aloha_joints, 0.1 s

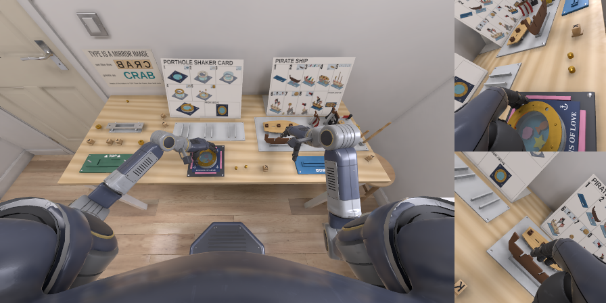R joints 69 26 -62 115 30 -88 -3, 452 -256 143, 0 0 -100, 98 18 0, 96, tips 15 -12 123, 21 106 124, 4 106 125, -13 107 122, -28 104 102. L joints 59 43 -91 92 63 -56 -24, 458 104 36, -7 -9 -99, -61 79 -3, 93, tips 16 2 124, 21 -108 123, 2 -105 128, -9 -37 59, -21 -38 54. Torso joints 580. Base. Head 0 58. Camera 102 0 667, 53 0 -85, 0 -100 0
[1.032, 0.746, -1.587, 1.598, 1.105, -0.985, -0.411, 0.97, 0.016, 0.002, 0.124, 0.021, -0.108, 0.123, 0.002, -0.105, 0.128, -0.009, -0.037, 0.059, -0.021, -0.038, 0.054, 1.207, 0.451, -1.087, 2.011, 0.518, -1.528, -0.045, 1.00, 0.015, -0.012, 0.123, 0.021, 0.106, 0.124, 0.004, 0.106, 0.125, -0.013, 0.107, 0.122, -0.028, 0.104, 0.102, 0.580, 0.000, 0.000, 0.000, -0.002, 1.013]

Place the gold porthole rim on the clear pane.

[1.032, 0.742, -1.589, 1.592, 1.105, -0.981, -0.418, 0.82, 0.016, -0.010, 0.125, 0.021, -0.104, 0.125, 0.003, -0.097, 0.129, -0.010, -0.038, 0.058, -0.021, -0.038, 0.055, 1.207, 0.451, -1.087, 2.011, 0.518, -1.528, -0.045, 1.00, 0.015, -0.012, 0.123, 0.021, 0.106, 0.124, 0.004, 0.106, 0.125, -0.013, 0.107, 0.122, -0.028, 0.104, 0.102, 0.580, 0.000, 0.000, 0.000, -0.002, 1.013]
